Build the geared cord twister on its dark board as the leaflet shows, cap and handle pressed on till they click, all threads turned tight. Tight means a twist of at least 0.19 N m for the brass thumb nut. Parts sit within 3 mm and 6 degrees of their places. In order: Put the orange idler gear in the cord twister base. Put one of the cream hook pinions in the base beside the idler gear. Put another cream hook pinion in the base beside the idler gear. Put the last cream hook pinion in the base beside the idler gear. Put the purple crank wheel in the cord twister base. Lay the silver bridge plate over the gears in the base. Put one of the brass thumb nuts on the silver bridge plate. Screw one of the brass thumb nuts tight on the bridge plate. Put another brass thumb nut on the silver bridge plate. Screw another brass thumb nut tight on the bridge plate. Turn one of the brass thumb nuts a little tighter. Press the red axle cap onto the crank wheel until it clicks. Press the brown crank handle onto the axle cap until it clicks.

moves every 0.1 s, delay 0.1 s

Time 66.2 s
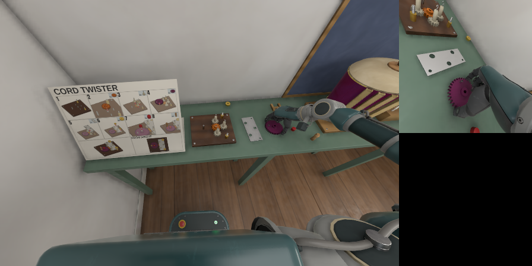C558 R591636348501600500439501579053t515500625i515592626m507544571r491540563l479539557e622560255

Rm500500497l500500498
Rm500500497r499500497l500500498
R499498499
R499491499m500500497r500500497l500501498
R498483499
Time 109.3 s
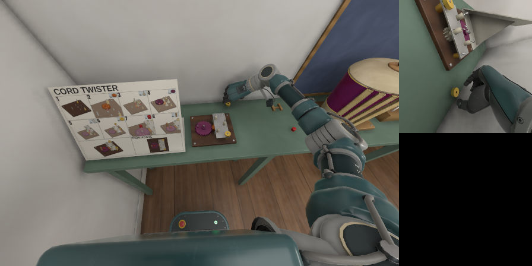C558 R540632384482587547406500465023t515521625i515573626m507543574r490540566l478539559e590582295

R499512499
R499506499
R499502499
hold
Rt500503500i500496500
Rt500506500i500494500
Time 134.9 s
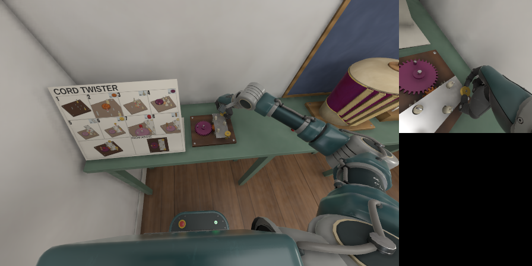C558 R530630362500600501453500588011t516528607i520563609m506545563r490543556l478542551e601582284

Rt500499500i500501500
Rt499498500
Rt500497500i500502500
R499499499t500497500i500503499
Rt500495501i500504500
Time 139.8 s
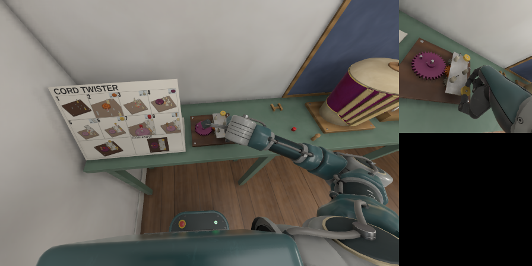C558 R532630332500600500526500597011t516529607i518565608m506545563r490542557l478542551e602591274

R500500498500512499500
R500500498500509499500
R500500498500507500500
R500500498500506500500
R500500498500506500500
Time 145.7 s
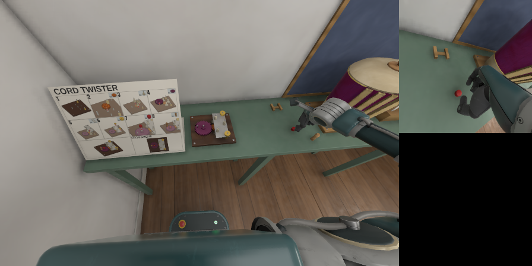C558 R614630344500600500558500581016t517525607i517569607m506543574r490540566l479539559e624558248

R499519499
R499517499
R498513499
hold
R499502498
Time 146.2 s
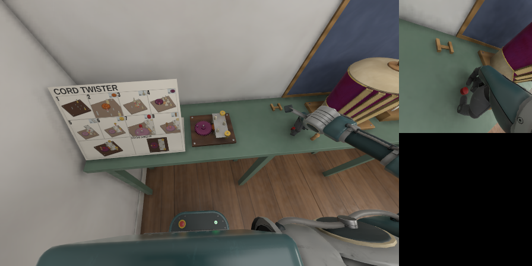C558 R614639344500600500558500581016t517525607i517569607m506543574r490540566l479539559e623563249

hold
R499499499t501505500i501495500
hold
hold
Ri500495501
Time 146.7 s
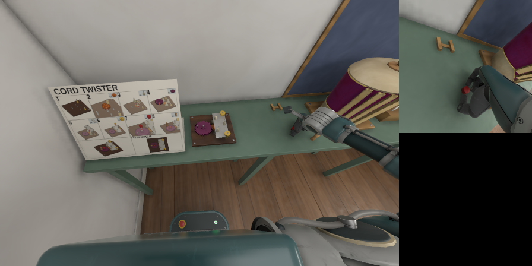C558 R614639344500600500558500581010t518529607i518565607m506543574r490540566l479539559e623563249

Rt500501500
Rt500501500i500495500
Rt500503500i501494500
Rt500500499i500498499
Rt500502498i501497498m500500499r500500499l500501499
Rt500505497i501495496m500500497r500500497l501500498
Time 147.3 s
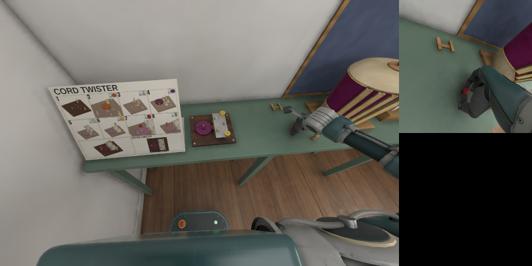C558 R614639344500600500558500581006t518530607i518560609m506543574r490540566l479539559e623563249

Rl501500497
Rt501506498i501493497m500500497r500500497l501501497
Rm500500497r500500497l501500497
Rm500500497r500500497l500500498
Rm500500497r500500497l500500498
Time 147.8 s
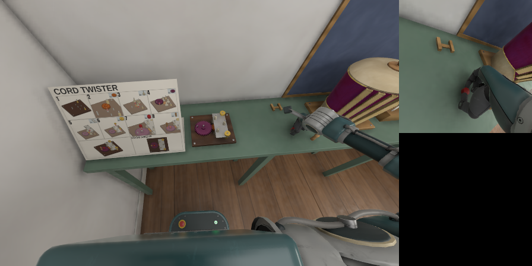C558 R614639344500600500558500581005t518532606i518560608m506543570r490540562l479539555e623563249

hold
Rm500500497r500501497l500501498
R500499499
hold
Rm500501498r500501498l500501499
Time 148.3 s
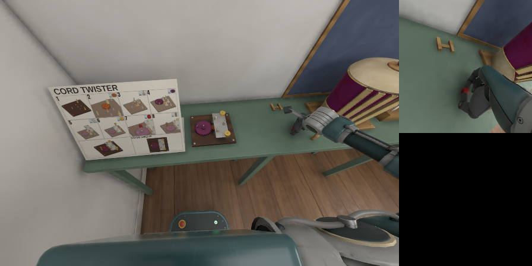C558 R614639344500600500558500581005t518532607i518560608m507543565r490541558l479540552e623563249

hold
hold
R499490499m500501499r500502499l500501499
R498481499
R491474499500499500500
R481474499500497500500
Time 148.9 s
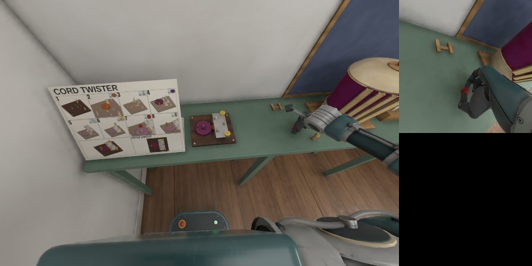C558 R614634344500600500558500581006t518532607i518560608m506545563r490543556l478542551e623560248

R467476499500495500500
R455479499500494500500
R446484499500493500500
R444486499500492500500
R443488499500492500500e492520518
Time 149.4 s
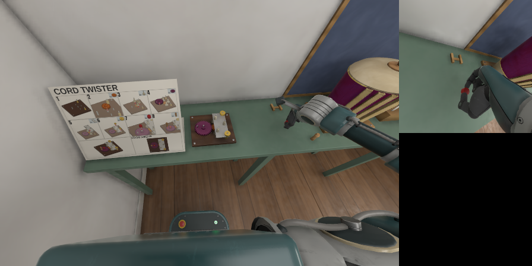C558 R596625344500600500551500586006t518532607i518560608m506545563r490543556l478542551e623562251

R443489499500492500500
R443490499500492500500
R443492498500492500500
R443492498500492501500
R443492498500492501500
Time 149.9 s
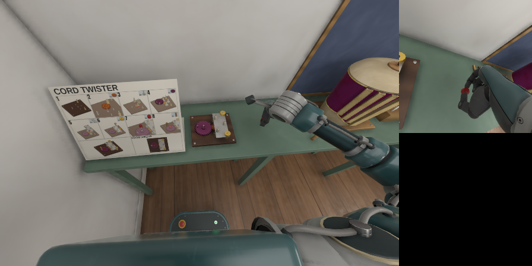C558 R567620344501600500538500592006t518532607i518560608m506545563r490543556l478542551e616575262

R443492498500492500500
R442493498500492500500
R442495499500492500500e467519533
R443499498500492500500e466516531
R443504499500492500500
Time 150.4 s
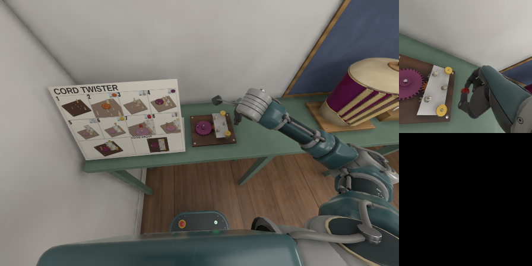C558 R538616344500600500525500597006t518532607i518560608m506545563r490543556l478542551e601588279

R445510499500492500500
R451516499500492500500
R460519499500493501500
R471517499500495501500
R481512499500497500500
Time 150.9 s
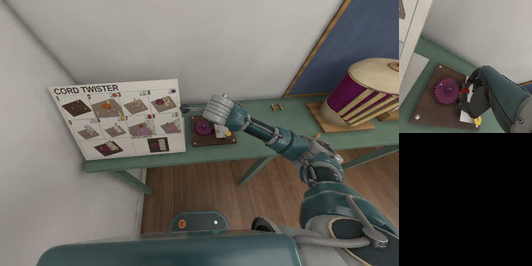C558 R511623344500600500510500599006t518532607i518560608m506545563r490543556l478542551e582598290

R490506499
R496502499
hold
hold
R499501500501500500500t500509495i502489494
R499503500t500512494i503487493
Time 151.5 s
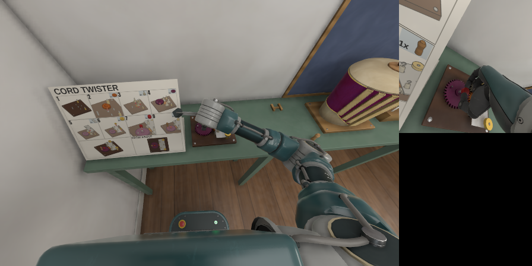C558 R507626344500600500508500600006t518532607i518560608m506545563r490543556l478542551e580599291

R499505501501500500500
R499505501501500500500t500511495i502488494
R499505501t502510495
R499505500501500500500
R499505499t503511495i501488493
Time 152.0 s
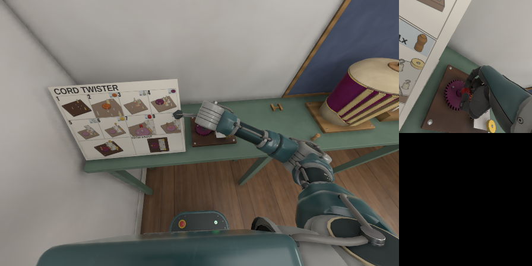C558 R507629345500600501508499600005t516533606i519560609m506545563r490543556l478542551e580600290

R499505499e502499500
R499505499
R499504499t502512493i503487492
R499504499
R499505499
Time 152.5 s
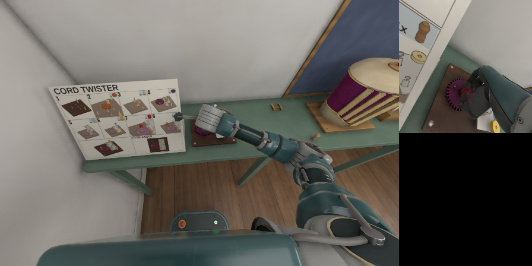C558 R507631345500600502508498600005t517532607i518560609m506545563r490543556l478542551e581600289

R499505499
R499505499
R499506499
R499507499
R499508499
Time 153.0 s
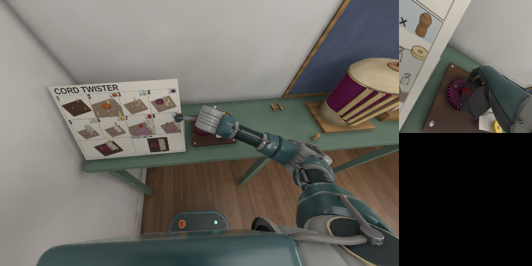C558 R507632346500600502508498600005t516533606i520560608m506545563r490543556l478542551e581600289

R499509499t504512495
R499509499499500499500
hold
hold
Rt502512495
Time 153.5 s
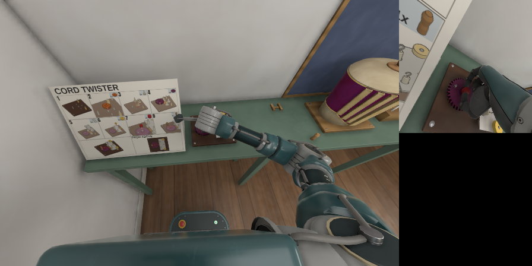C558 R507633346500600503508497600005t517533606i520560607m506545563r490543556l478542551e581601289

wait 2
R499504499
R499500499
R499498499
R499496499
hold
